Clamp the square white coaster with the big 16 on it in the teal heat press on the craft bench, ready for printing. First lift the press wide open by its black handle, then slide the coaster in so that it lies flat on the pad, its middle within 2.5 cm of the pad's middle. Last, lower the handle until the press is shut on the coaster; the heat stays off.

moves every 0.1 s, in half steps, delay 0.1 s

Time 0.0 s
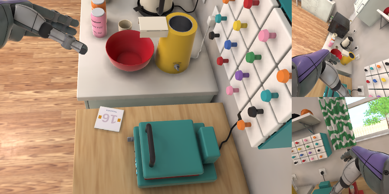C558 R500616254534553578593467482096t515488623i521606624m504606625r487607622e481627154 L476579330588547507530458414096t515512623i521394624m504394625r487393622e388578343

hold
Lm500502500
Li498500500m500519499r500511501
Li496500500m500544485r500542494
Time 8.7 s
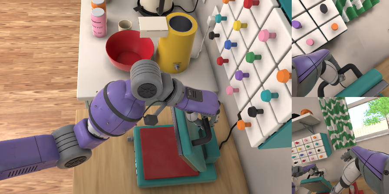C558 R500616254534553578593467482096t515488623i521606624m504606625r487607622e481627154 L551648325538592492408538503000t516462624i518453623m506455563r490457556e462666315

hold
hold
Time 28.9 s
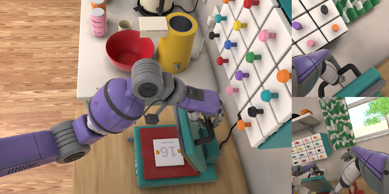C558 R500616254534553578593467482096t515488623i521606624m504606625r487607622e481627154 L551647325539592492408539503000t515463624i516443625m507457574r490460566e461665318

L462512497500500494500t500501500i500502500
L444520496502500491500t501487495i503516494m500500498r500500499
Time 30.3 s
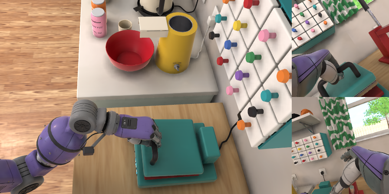C558 R500616254534553578593467482096t515488623i521606624m504606625r487607622e481627154 L520677322557582494418557504000t515456622i517448624m507456564r490459557e424700305

L494510500m500499499
Lt505470483r500498499
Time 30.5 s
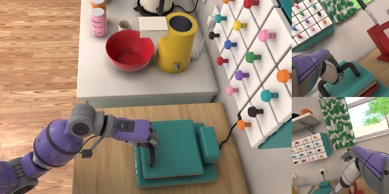C558 R500616254534553578593467482096t515488623i521606624m504606625r487607622e481627154 L519680322558581494419559504000t515456622i517448624m507455563r490458556e420701304

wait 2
Lt503484493i503516493
L496494499t500501500i500501500r500501500
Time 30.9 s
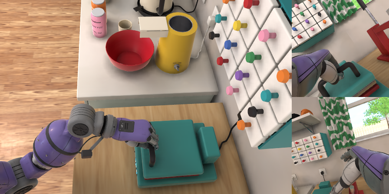C558 R500616254534553578593467482096t515488623i521606624m504606625r487607622e481627154 L519680322558581494419559504000t515456622i517448624m507455563r490457556e419702304

Li500499500
L498494501t500502500i501499500
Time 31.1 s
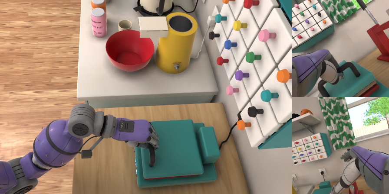C558 R500616254534553578593467482096t515488623i521606624m504606625r487607622e481627154 L519679322558581494419559504000t515457622i516447624m507455563r490457556e419702304

Lt500501500i500499499
Lt500502499i500499499
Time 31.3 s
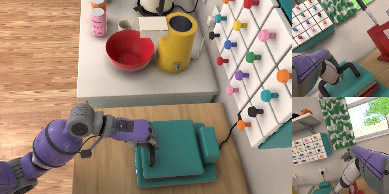C558 R500616254534553578593467482096t515488623i521606624m504606625r487607622e481627154 L518679322558581494419559504000t515459623i517445625m507455563r490458556e419702304

Lt500511501i499490500m500501504r500501504
L498498501t501520501i499482501r500501505
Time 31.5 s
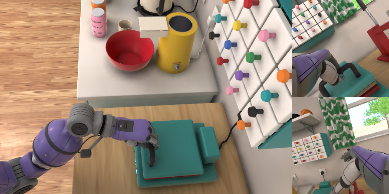C558 R500616254534553578593467482096t515488623i521606624m504606625r487607622e481627154 L518679322558581494419559504000t515460623i517445624m507455563r490458556e420701304

L492488500t501523502i499479502m500501508r500501505
L482476501t500521501i499480501r500501506
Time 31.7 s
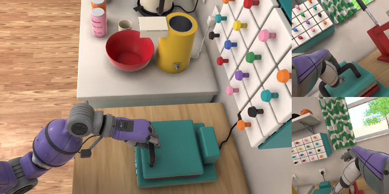C558 R500616254534553578593467482096t515488623i521606624m504606625r487607622e481627154 L518679322559581494419559504007t515469623i516436624m507456566r490459559e420701304

L474462504t500518500i500482500m499500506r500501505
L466452504t500518500i500482500e515492510
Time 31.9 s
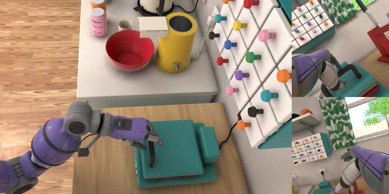C558 R500616254534553578593467482096t515488623i521606624m504606625r487607622e481627154 L516676322559581494419559504028t515483624i515423626m507457570r490459562e420701305

L459440504499502504500t500518500i500484500r500500502e532488509
L451426502498502509500t500518499i500483498m500500501e555478515
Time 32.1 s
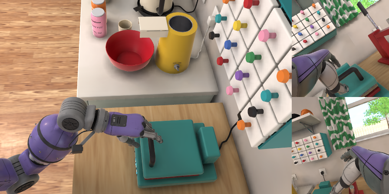C558 R500616254534553578593467482096t515488623i521606624m504606625r487607622e481627154 L513671322559581494419559504044t515493624i515412626m506457573r490460565e421701306

L447420503499500511500t500513499e564466527
L447420503499500511500e561458543
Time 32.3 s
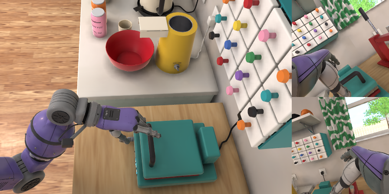C558 R500616254534553578593467482096t515488623i521606624m504606625r487607622e481627154 L507663322556582493418557504062t515505624i515401625m506456574r490460566e426698308

L459438502498500509500e547460540
L473460502500500506500e539470520
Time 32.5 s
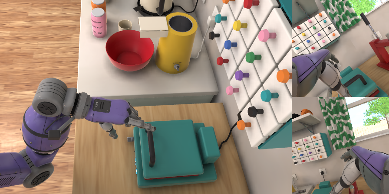C558 R500616254534553578593467482096t515488623i521606624m504606625r487607622e481627154 L501655323553584493416554504071t515512623i515395624m506457574r490460566e432694312

L488480501499500504500e524482505
Le511492501
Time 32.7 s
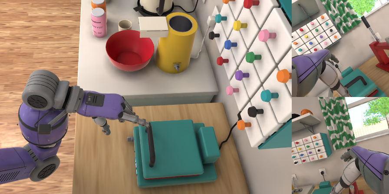C558 R500616254534553578593467482096t515488623i521606624m504606625r487607622e481627154 L498650323551585493415552503072t515512623i515395624m506457574r490460566e436691314

L500500500
hold
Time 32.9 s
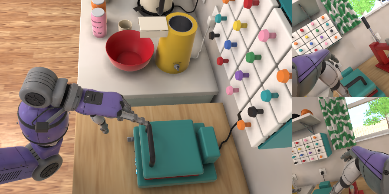C558 R500616254534553578593467482096t515488623i521606624m504606625r487607622e481627154 L498649323551586493414551503072t515513623i515395624m506457574r490460566e438690314

hold
hold
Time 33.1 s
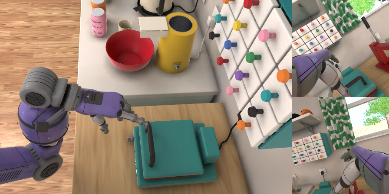C558 R500616254534553578593467482096t515488623i521606624m504606625r487607622e481627154 L498649323551586493414551503072t515513623i515395624m506457574r490460566e438690314

hold
hold
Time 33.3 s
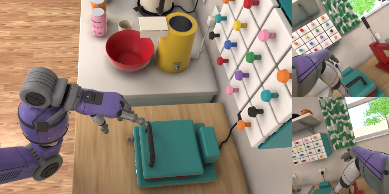C558 R500616254534553578593467482096t515488623i521606624m504606625r487607622e481627154 L498649323551586493414551503072t515512623i515395624m506457574r490460566e438690314

hold
hold
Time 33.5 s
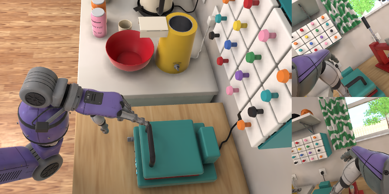C558 R500616254534553578593467482096t515488623i521606624m504606625r487607622e481627154 L498649323551586493414551503072t515512623i515395624m506457574r490460566e438690314

hold
hold
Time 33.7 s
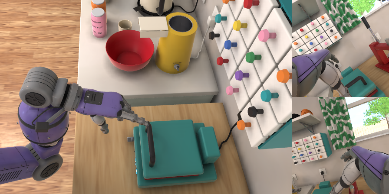C558 R500616254534553578593467482096t515488623i521606624m504606625r487607622e481627154 L498649323551586493414551503072t515512623i515395624m506457574r490460566e438690314

done
